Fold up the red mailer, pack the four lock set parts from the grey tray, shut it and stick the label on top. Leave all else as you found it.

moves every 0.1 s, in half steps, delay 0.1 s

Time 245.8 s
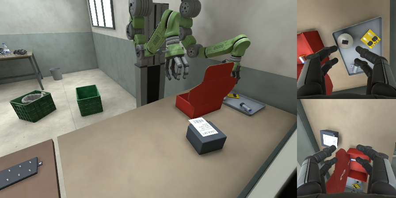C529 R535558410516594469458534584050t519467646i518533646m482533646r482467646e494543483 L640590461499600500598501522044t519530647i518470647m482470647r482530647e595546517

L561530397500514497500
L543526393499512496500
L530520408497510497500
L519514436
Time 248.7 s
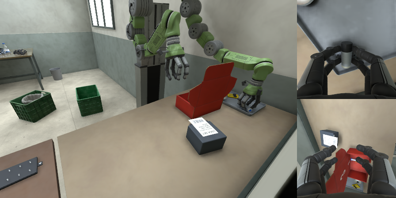C529 R535558410516594469458534584050t519467646i518533646m482533646r482467646e494543484 L655614433500600500599500511023t519519646i518480646m482480646r482519646e610537494

Li500529486m500529486r500471486
Lt500480491
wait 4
L497494500
hold
hold
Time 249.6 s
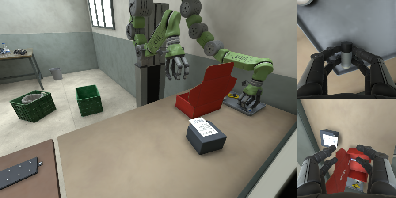C529 R535558410516594469458534584050t519467646i518533646m482533646r482467646e494543484 L655614433500600500599500511022t519519645i518481646m482481646r482519646e610537494

L499494501
hold
L499490501
L499472504
L496450510500502500500
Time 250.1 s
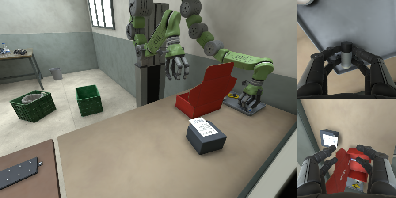C529 R535558410516594469458534584050t519467646i518533646m482533646r482467646e494543484 L655613433500600500599500511022t519519645i518481646m482481646r482519646e610537494

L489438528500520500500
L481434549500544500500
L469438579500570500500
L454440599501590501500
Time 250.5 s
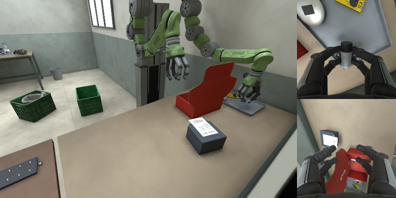C529 R535558409516594470458534584050t519467646i518533646m482533646r482467646e494543484 L652599442501600499598499482022t519519645i518481646m482481646r482519646e604543504

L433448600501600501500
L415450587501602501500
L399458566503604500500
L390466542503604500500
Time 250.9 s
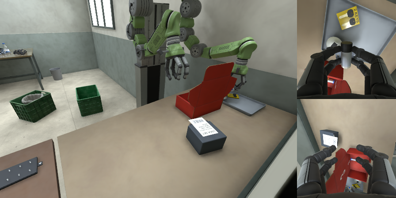C529 R535558410516594469458534584050t519467646i518533646m482533646r482467646e494543483 L636589460501600499562499421022t519519645i518481646m482481646r482519646e590545521

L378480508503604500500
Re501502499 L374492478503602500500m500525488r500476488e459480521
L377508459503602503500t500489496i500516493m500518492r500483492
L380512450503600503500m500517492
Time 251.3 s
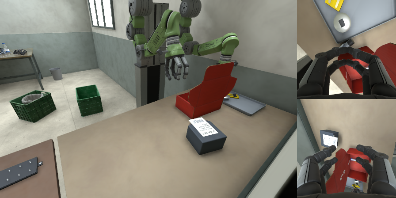C529 R535558410516594469458534584050t519467646i518533646m482533646r482467646e494543483 L611587457501600500493500400000t519507641i518496640m482495640r482505640e581542526

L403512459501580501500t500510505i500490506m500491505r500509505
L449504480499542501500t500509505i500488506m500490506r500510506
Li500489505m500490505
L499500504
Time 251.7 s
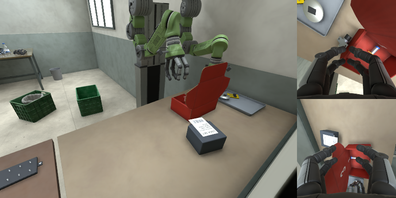C529 R535558409516594470458534584050t519467646i518533646m482533646r482467646e494543483 L598588451500600500458500409012t519515646i518487646m482487646r482513646e579542525

L500498503500500500500t500501500i500497500r500503500
L501498504500494500500t500506500i500493500m500493500r500507500
L503500508500484500500t500512500i500488500m500488500r500512500
L506502514500468500500t500516500i500483500m500483500r500517500
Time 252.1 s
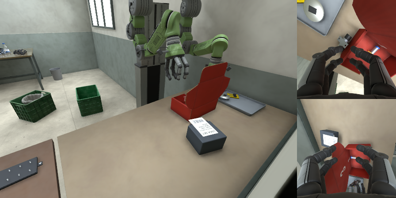C529 R535558410516594469458534584050t519467646i518533646m482533646r482467646e494543483 L598588452500600500461500408021t519519647i518482646m482482647r482518647e579542524

L507500518500454500500t500517500i500482500m500482500r500518500
L508500523500442500500
L511500525500436500500
L513500527500434500500
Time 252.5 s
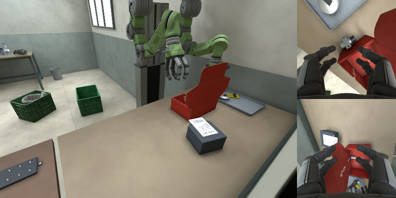C529 R535558410516594469458534584050t519467646i518533646m482533646r482467646e494543483 L600588456500600500501500400058t519537647i518463646m482463647r482537647e578544528

L513500527500434500500
L508502523500440500500
L507500518500450500500
L506500514500464500500
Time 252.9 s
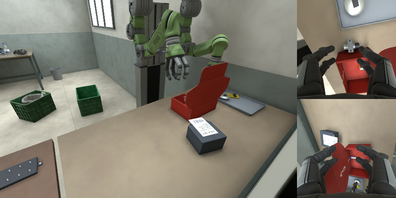C529 R535558410516594469458534584050t519467646i518533646m482533646r482467646e494543483 L603589461500600500543499410060t519538647i518462646m482462647r482538647e578546531

L503500511500478500500
L501500507500490500500
L500500503500496500500
hold
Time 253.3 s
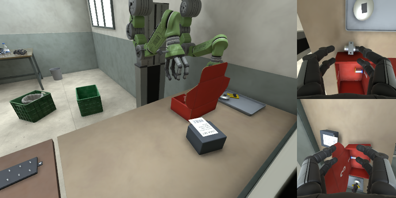C529 R535558410516594469458534584050t519467646i518533646m482533646r482467646e494543483 L603589462500600500553500415060t519538647i518462646m482462647r482538647e578547532

L499498501
Lt500501500i500499500m500499500r500501500e501508496
L499510501t500507500i500493500m500493500r500507500
L499526496500502500500t500512500i500488500m500488500r500512500
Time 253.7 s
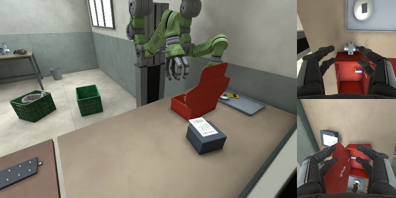C529 R535558410516594469458534584050t519467646i518533646m482533646r482467646e494543483 L603589462500600500553500415061t519539647i518462646m482462647r482538647e578547532

L499534493500504500500t500513500i500486500m500486500r500514500
L497538494500504500500
L497540494500504500500
L497540494500504500500
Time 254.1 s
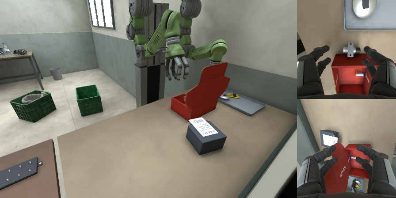C529 R535558409516594469458534584050t519467646i518533646m482533646r482467646e494544483 L603597460500600500551500414088t519552647i518448647m482448647r482552647e578551531

L500536492
L501532490
L506526486497502500500
L509522483
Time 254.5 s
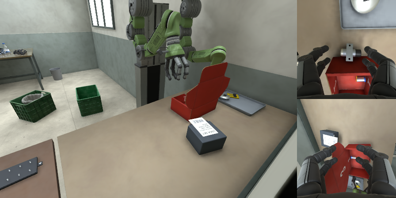C529 R535558410516594469458534584050t519467646i518533646m482533646r482467646e494544483 L603605457500600500549500413089t519553647i518447646m482447647r482553647e578554530

L507522484500500500500
L506522489
L503524494
L501526499
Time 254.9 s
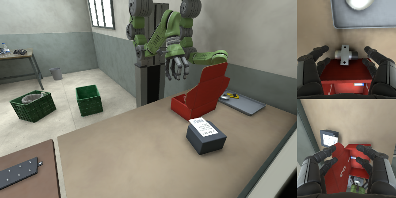C529 R535558409516594469458534584050t519467646i518533646m482533646r482467646e494544483 L605609455500600500549500413089t519553647i518447646m482447647r482553647e579554527

L500524500
L499524501
L499518501
L500508503
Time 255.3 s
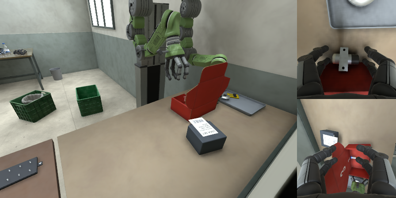C529 R535558410516594469458534584050t519467646i518533646m482533646r482467646e494544483 L605615454500600500549500413089t519553647i518447646m482447647r482553647e579555527

hold
hold
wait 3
L500502503
hold
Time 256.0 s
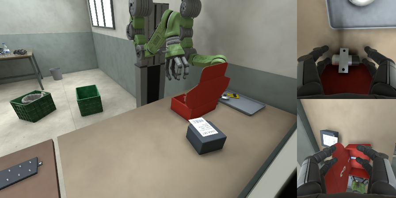C529 R535558410516594469458534584050t519467646i518533646m482533646r482467646e494544483 L605615455500600500549500413089t519553647i518447646m482447647r482553647e579556527

hold
hold
Lt500493500i500504500m500503500r500497500
Lt500492500i500510500m500509500r500491500
Lt500492500i500512500m500512500r500488500
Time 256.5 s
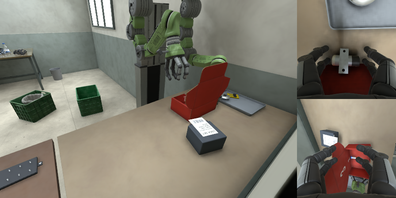C529 R535558410516594469458534584050t519467646i518533646m482533646r482467646e494544483 L605616455500600500549500413081t519547647i518451646m482450647r482550647e579556527

Lt500501500i500502500m500501500r500499500
Lt500493499i500513499m500512499r500488499
Lt500479497i500530495m500530495r500471495
Lt500466492i500546486m500546486r500454486
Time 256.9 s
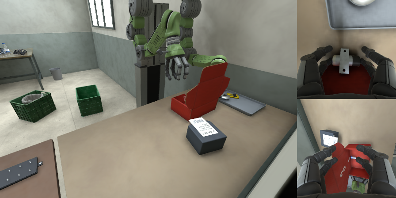C529 R535558410516594469458534584050t519467646i518533646m482533646r482467646e494544483 L605616455500600500549500413055t519538646i518467646m482458647r482542647e579556527

Lt500504501i500493501m500501500r500499500
Lt500514503i500478504m500503500r500498500
Lr500497500
Lm500505500
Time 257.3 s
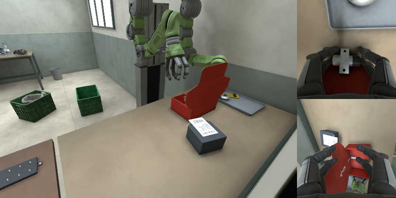C529 R535558410516594469458534584050t519467646i518533646m482533646r482467646e494544483 L605616455500600500549500413058t519538647i518464646m482457647r482543647e579556527

Lm500506500r500495500
Lr500494500
Lm500507500r500493500
hold
Lm500508500r500492500
Lr500491500
Lt500496500i500504501m500502500r500498500
Lt500495500i500505501m500501500r500499500
Lt500495500m500500499r500500499
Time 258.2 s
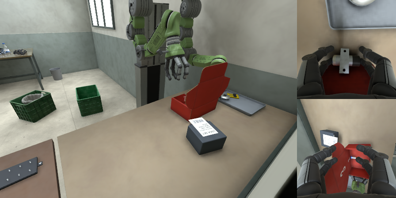C529 R535558410516594469458534584050t519467646i518533646m482533646r482467646e494544483 L605616455500600500549500413057t519536647i518463647m482457647r482543647e579556527

Lt500496499i500507499m500508499r500491499
Lt500486497i500521495m500525496r500475496
Lt500476492i500535487m500541489r500459489
Lt500475491i500535485m500545486r500455486
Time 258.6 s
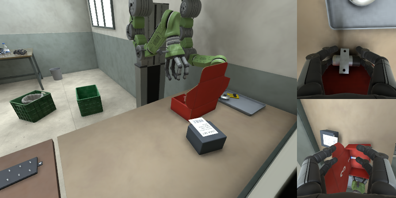C529 R535558409516594469458534584050t519467646i518533646m482533646r482467646e494544483 L605616455500600500549500413023t519522644i518483643m482458646r482541646e579556527

Lt500512503i500483504m500509500r500492500
Lm500510500r500490500
Lm500512500r500489500
Lm500514499r500487499
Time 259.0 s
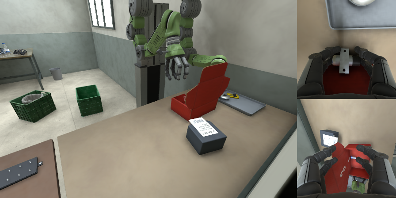C529 R535558410516594469458534584050t519467646i518533646m482533646r482467646e494544483 L605616455500600500549500413041t519530646i518473646m482457647r482542647e579556527

Lm500516499r500485499
L500494503i500499500m500518499r500483499
L503478506m500519498r500482498
L503460508500502500500m500520498r500480498
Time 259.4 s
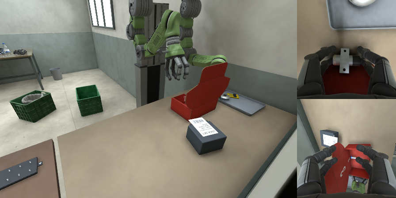C529 R535558409516594469458534584050t519467646i518533646m482533646r482467646e494544483 L605615455500600500549500413051t519534647i518466647m482458648r482542647e579556527

L500442511500506500500m500522497r500478497
L496430513500510500500m500523496r500477496
L493420516500514500500m500524496r500475496
L489416514500520500500m500526495r500474495
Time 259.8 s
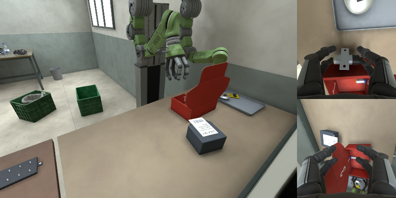C529 R535558410516594469458534584050t519467646i518533646m482533646r482467646e494544483 L605601458500600500543500410051t519534647i518466647m482458648r482542647e579552529

L480420508500526500500m500527495r500473495
L467436498500534500500m500528494r500471494
L453460484500550500500m500530493r500470494
L444482472501564501500m500531493r500468493
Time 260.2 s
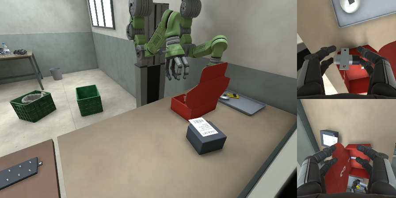C529 R535558410516594469458534584050t519467646i518533646m482533646r482467646e494544483 L599588457501600499519499402051t519534647i518466647m482459647r482542647e578547529

L436494464501570501500m500532492r500467492
L434500462500570500500m500533491r500466491
L431502462500570500500m500534491r500465491
L431500462499570501500m500535490r500463490
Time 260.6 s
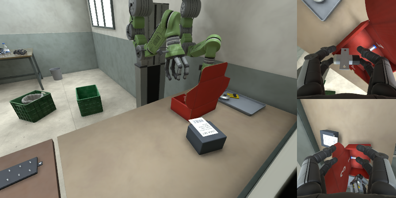C529 R535558409516594469458534584050t519467646i518533646m482533646r482467646e494544483 L587588450501600500474501403051t519534647i518466647m482459647r482542647e577545525

L431498462499570501500m500537489r500462489
L434498464499568501500m500538489r500461489
L442500467499560501500m500539488r500460488
L453500473499548501500r500459487
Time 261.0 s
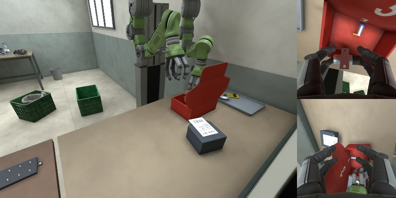C529 R535558409516594469458534584050t519467646i518533646m482533646r482467646e494544483 L571589441501600500427501431051t519534647i518466647m482459647r482542647e573542516

L469498483499532501500m500540488r500458487
L482496493499520501500m500541487r500457487
L493496499m500542487r500456486
hold
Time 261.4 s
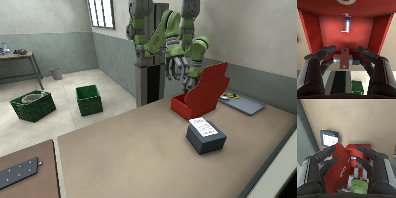C529 R535558409516594470458534584050t519467646i518533646m482533646r482467646e494544483 L567589438501600500416500445051t519534647i518466647m482459647r482542647e572542514

Lm500543486r500455486
Lm500544486
L501502501
L503520497501502501500
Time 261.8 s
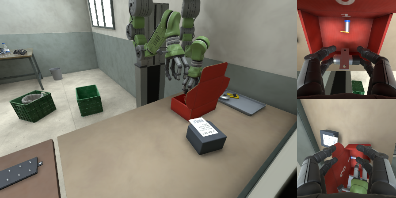C529 R535558409516594469458534584050t519467646i518533646m482533646r482467646e494544483 L567589438500600499417500445051t519534647i518466647m482459647r482542647e572542514

L504538496
L503550497
L501556499
L501560499
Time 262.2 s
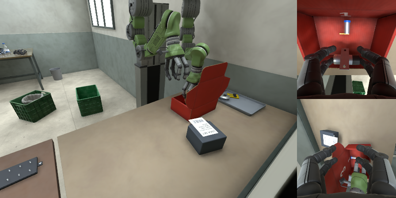C529 R535558409516594470458534584050t519467646i518533646m482533646r482467646e494544483 L568600436500600500416500446051t519534647i518466647m482459647r482542647e572545513

L501556501
L500542503
L500528506
L499518507
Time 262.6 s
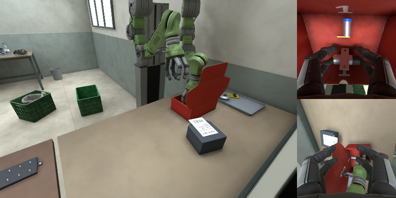C529 R535558409516594469458534584050t519467646i518533646m482533646r482467646e494544483 L568610436500600500416500445051t519534647i518466647m482459647r482542647e572548513

L496514507
L496512507
L497510506
L500508506
